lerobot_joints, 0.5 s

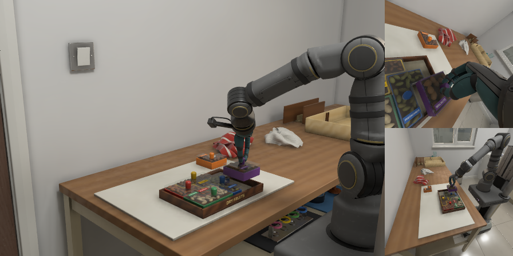R joints 28 -1 45 121 -42 61 103, 419 5 113, 0 0 -100, 43 -90 0, 9, tips 13 29 104, 20 50 105, 5 51 105. Torso joints 448. Base. Camera -282 884 498, 70 -67 -25, -69 -72 1
{"j1.pos": 28.2, "j2.pos": -0.8, "j3.pos": 45.1, "j4.pos": 121.3, "j5.pos": -42.1, "j6.pos": 60.7, "j7.pos": 103.5, "grip.pos": 11, "thumb_x.pos": 13.0, "thumb_y.pos": 29.0, "thumb_z.pos": 104.4, "index_x.pos": 20.3, "index_y.pos": 49.5, "index_z.pos": 105.0, "middle_x.pos": 5.4, "middle_y.pos": 50.7, "middle_z.pos": 105.0, "t1.pos": 447.8, "forward.pos": 0.0, "left.pos": 0.0, "turn_left.pos": 0.0}

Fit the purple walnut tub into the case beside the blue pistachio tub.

{"j1.pos": 28.0, "j2.pos": 0.1, "j3.pos": 45.2, "j4.pos": 121.8, "j5.pos": -43.2, "j6.pos": 61.0, "j7.pos": 105.0, "grip.pos": 0, "thumb_x.pos": 14.0, "thumb_y.pos": 43.5, "thumb_z.pos": 99.4, "index_x.pos": 18.4, "index_y.pos": 42.6, "index_z.pos": 102.9, "middle_x.pos": 4.9, "middle_y.pos": 43.2, "middle_z.pos": 102.0, "t1.pos": 447.9, "forward.pos": -0.1, "left.pos": -0.1, "turn_left.pos": 0.0}
